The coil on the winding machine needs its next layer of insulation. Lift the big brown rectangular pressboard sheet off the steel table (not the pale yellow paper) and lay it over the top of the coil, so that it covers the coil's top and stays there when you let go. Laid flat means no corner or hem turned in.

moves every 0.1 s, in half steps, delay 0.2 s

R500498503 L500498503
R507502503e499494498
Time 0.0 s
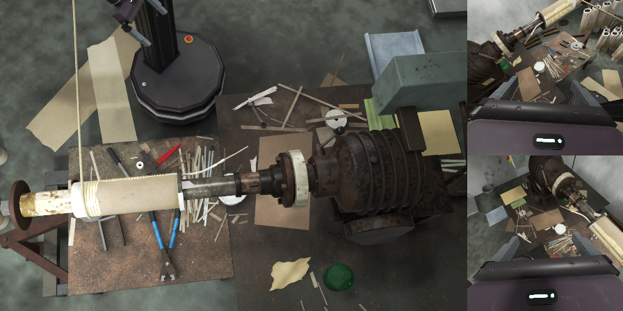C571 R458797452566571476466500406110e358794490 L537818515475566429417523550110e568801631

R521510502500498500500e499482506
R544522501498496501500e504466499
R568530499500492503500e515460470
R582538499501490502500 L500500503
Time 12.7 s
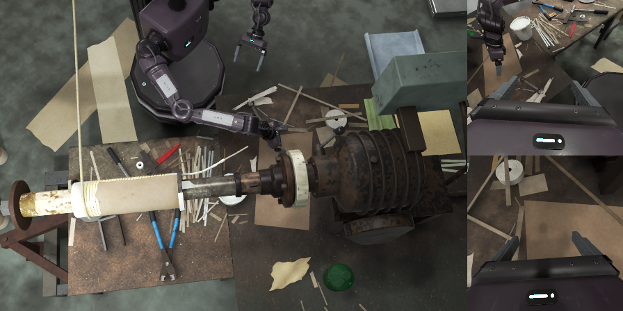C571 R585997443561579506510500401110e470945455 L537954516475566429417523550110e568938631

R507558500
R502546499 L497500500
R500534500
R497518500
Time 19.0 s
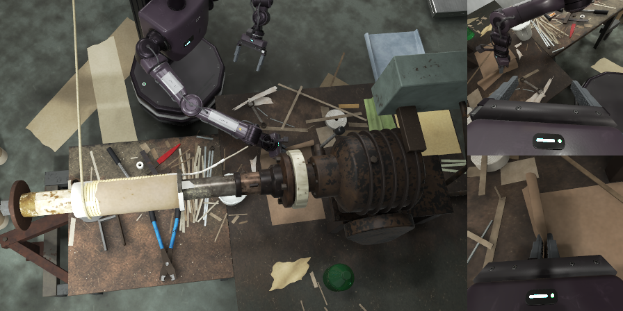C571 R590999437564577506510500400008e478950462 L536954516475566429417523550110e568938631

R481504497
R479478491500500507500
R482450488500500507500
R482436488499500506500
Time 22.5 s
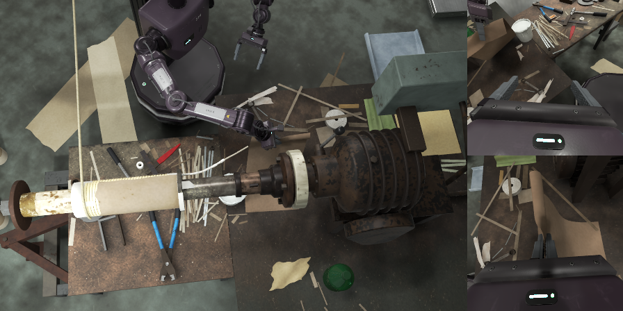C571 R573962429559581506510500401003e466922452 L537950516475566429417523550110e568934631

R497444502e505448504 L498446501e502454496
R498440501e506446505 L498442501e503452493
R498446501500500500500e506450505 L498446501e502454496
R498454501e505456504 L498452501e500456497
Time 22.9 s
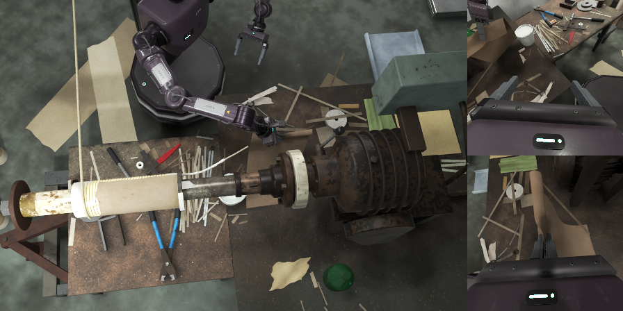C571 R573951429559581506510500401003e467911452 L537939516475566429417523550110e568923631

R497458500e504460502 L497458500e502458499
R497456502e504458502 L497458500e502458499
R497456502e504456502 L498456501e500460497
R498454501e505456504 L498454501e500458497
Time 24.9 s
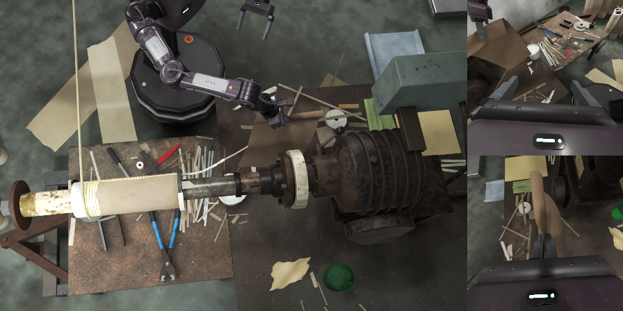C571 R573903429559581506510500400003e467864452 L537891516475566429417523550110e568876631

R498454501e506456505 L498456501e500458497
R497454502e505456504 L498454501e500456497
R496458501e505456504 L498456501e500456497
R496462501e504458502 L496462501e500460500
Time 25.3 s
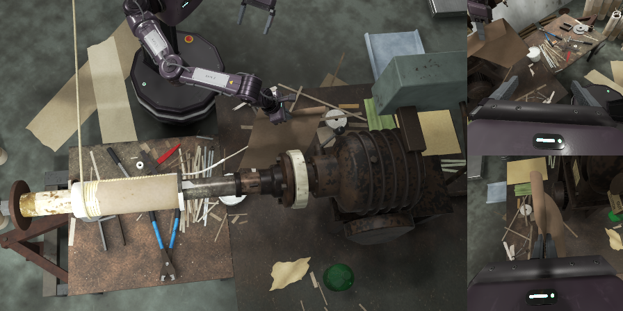C571 R574894429559581506510500401003e467855452 L537882516475566429417523550110e568867631

R497470502e504466502 L496470501e500466500
R497476502e505476504 L498478501e500476500
R498484501e506486505 L500484500e500486497
R498490501e509492506
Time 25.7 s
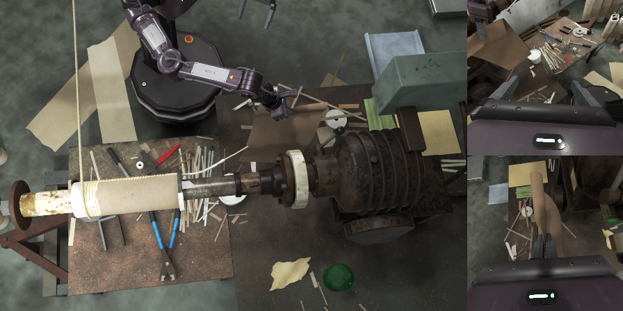C571 R573886429558581506510500401003e466846452 L536874515475566429417523550110e568858631

Re505496504 L498496501
hold
hold
hold
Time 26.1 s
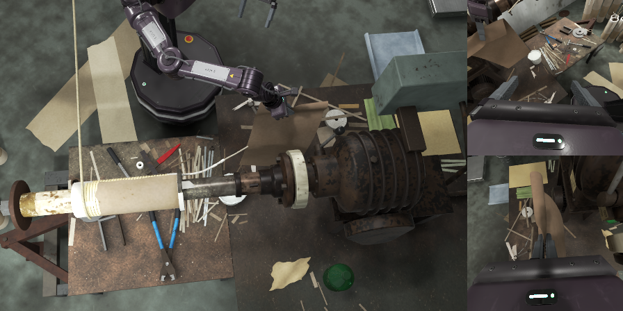C571 R574884429558581506510500401003e466844452 L537872515475566429417523550110e568856631

hold
hold
hold
R497494502 L498494501
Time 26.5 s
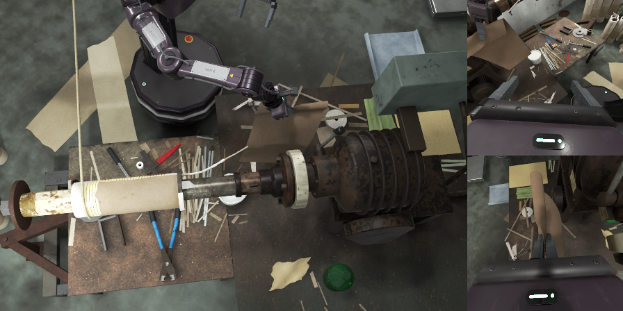C571 R574884429558581506510500401003e466844452 L537872515475566429417523550110e568856632

R497484502e505486504 L498484501e500488497
R497472502e505472504 L497472502e500474497
R497460502e505460504 L496462501e500462497
R495454503e508454504 L497454502e502456496
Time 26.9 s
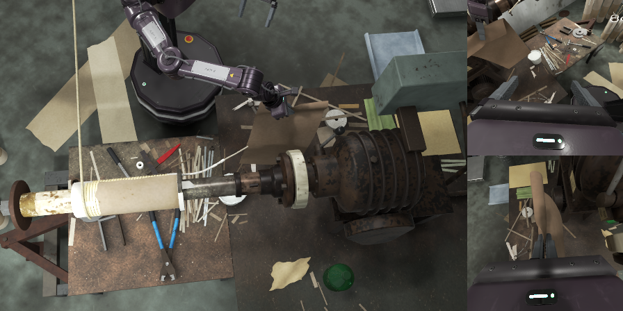C571 R574883429559581506510500401003e466843452 L537871515475566429417523550110e568855631

R497444502e509448506 L498442501e503452493
R497444502e510448508 L498442501e503452493
R497446502e509450506 L498448501e503454493
R497452502e508454504 L498454501e502458496
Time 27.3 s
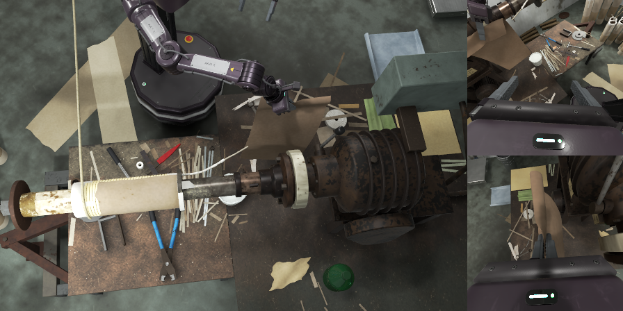C571 R573873429559581506510500400003e466833452 L537861516475566429417523550110e568845631

R497452502e508454504 L497454500e502456496
R497456502e508454504 L496454501e500456497
R497454502e506454505 L497454502e500456497
R497456502e506456505 L498456501e500458497
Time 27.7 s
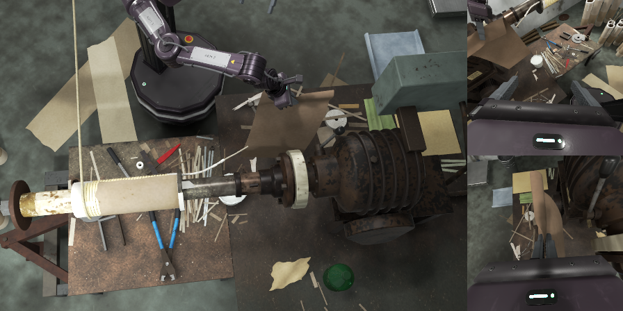C571 R573862429558581506510500401003e467823452 L537850515475566429417523550110e568835631

R497460502e508460504 L498460501e500462497
R497458502e508458504 L497458502e500462497
R497456502e508454504 L497456502e500458497
R497456502e506456505 L498456501e500458497
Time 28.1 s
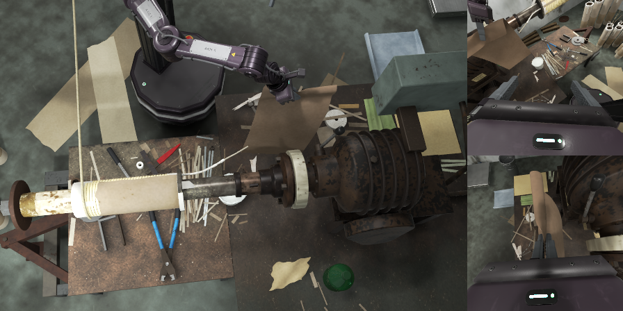C571 R574852429559581506510500401003e466813452 L537841515475566429417523550110e568825631

R497462502e505462504 L498462501e500462497
R497474502e504470502 L498474501e500470500
R496488501 L497488500e500482500
Le500498497
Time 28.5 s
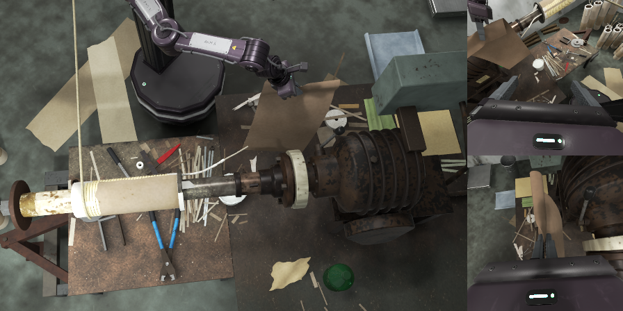C571 R574843429559581506510500401003e466804452 L537832516475566429417523550110e568816631

R497498502 L498498501
hold
hold
hold
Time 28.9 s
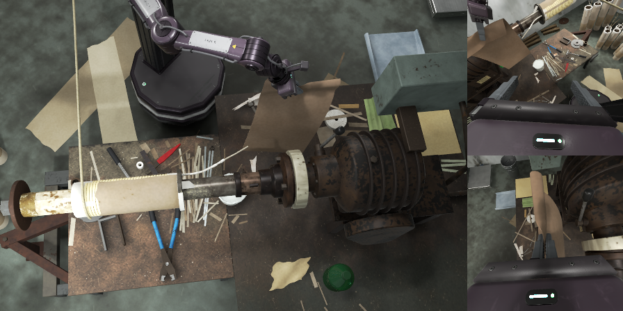C571 R574842428558581506510500401003e466802452 L537830515475566429417523550110e568814632

hold
R496496501
R491486501503502498500
R482472503509506496500e485486493
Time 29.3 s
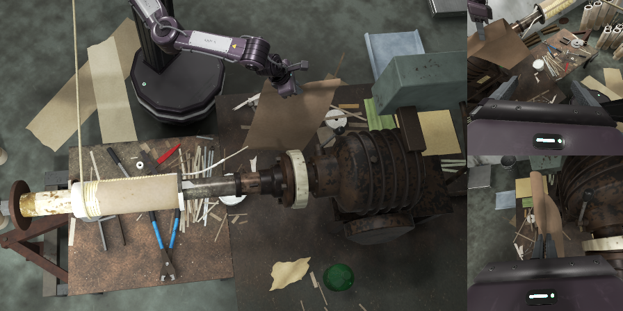C571 R574842429558581506510500401003e466802452 L537830515475566429417523550110e568814632

R468450500517514496500e472474488
R460430499523518494500e466466487
R456420499525520494500e460462489
R453418499527522493500e453460489
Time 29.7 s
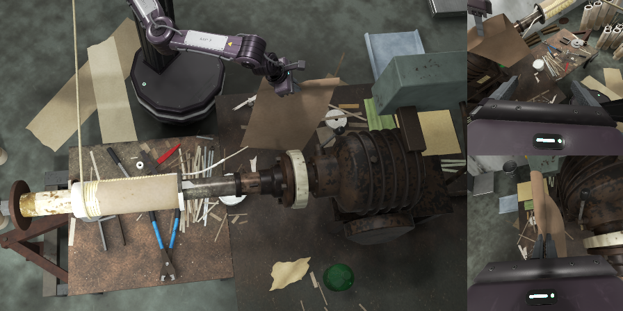C571 R571836428561579508504507400003e461799449 L537830515475566429417523550110e568814632

R453418496529522492500e451466490
R454420493529524492500e455472492
R453426489526524492500e455482492
R451430483525526490500
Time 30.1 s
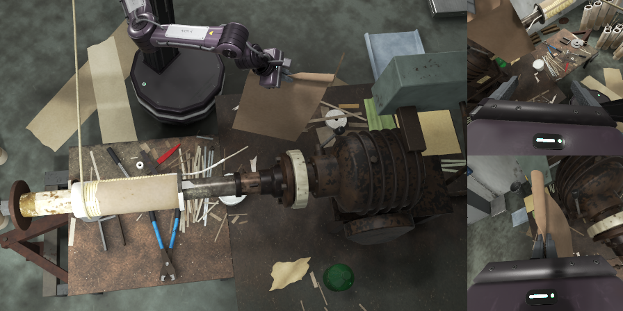C571 R561819427567573513489527404003e449792446 L537830515475566429417523550110e568814631

R453434474524526488500
R451440468522528490500
R452446463519528489500
R453452457518528487500
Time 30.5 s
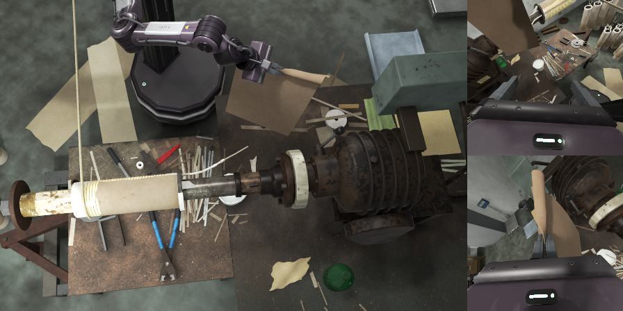C571 R551803423575565512474546415003e438790444 L537830515475566429417523550110e568814631

R452458453517530486500
R452464448515532487500
R453470443512532486500
R452474438511532485500
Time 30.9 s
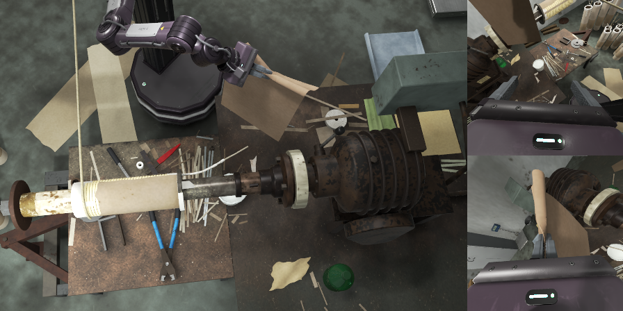C571 R540793414583556503462560430003e428792443 L537830515475566429417523550110e568814631

R452480436510532486500
R453482433510534486500
R452484431510534486500
R452484431508532487500
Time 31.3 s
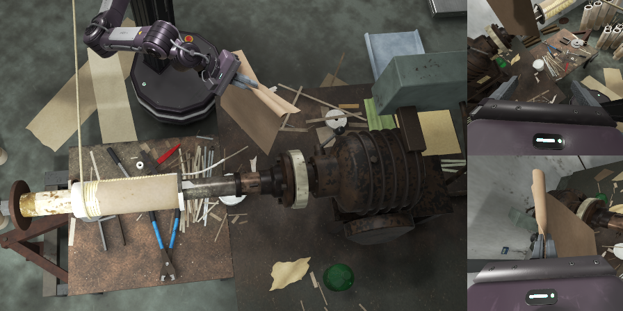C571 R530788400587547487454570446003e418796443 L537830515475566429417523550110e568814631

R451486430508534487500
R451486430508534487500
R449486431508534487500
R447486432508534487500
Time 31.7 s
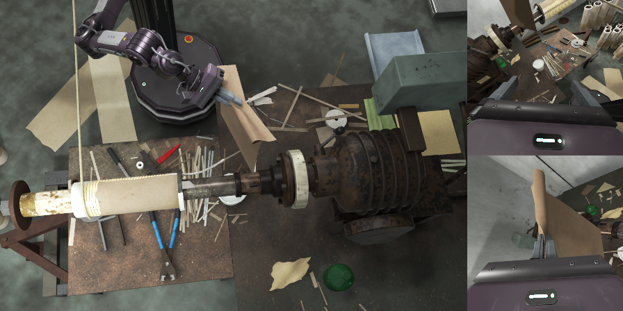C571 R519785384586540468450579464003e411799444 L537830515475566429417523550110e568814631

R440490432507534485500
R432496435508532487500
R422504445506528491500 L498498504
R417514455503524493500
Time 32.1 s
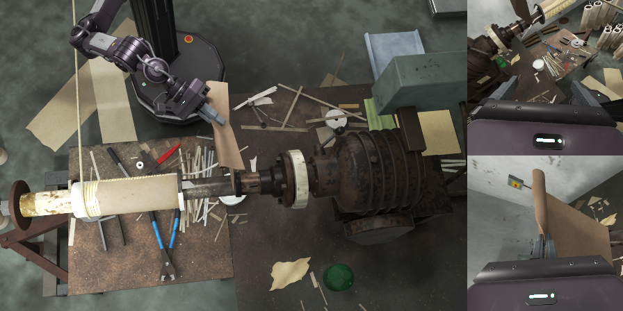C571 R507783368579534449451585481003e406801445 L537830515475566429417523550110e568814631

R418522470500518497500
R419528481500512500500
R423532488500506500500
R424536490500504500500
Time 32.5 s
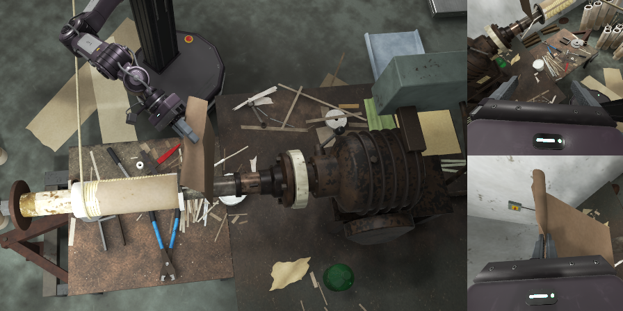C571 R489786357570532436454588493003e397804448 L536830515475566429417523550110e568814631

R425540491
R427542493
R428544494
R428544494
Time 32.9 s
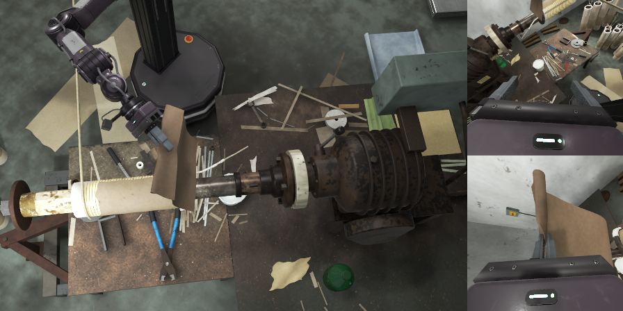C571 R472794354568532434453588494003e386806455 L536830515475566429417523550110e568814631

R427546493500500503500e467506526
R429548493e473508524
R429550493500500503500
R429552493500500503500
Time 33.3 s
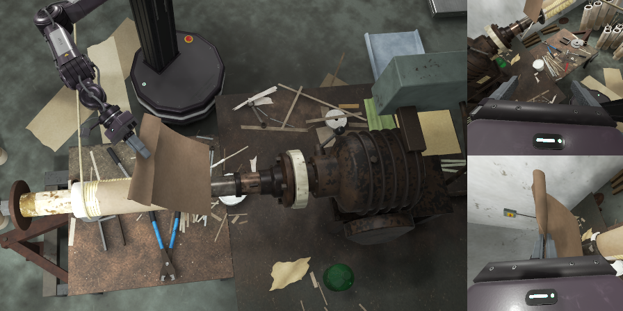C571 R456805352568532434452588494003e376807462 L536830515475566429417523550110e568814631

R429554493501500504500
R431554495499500506500
R432554494499500506500
R435554494499500506500
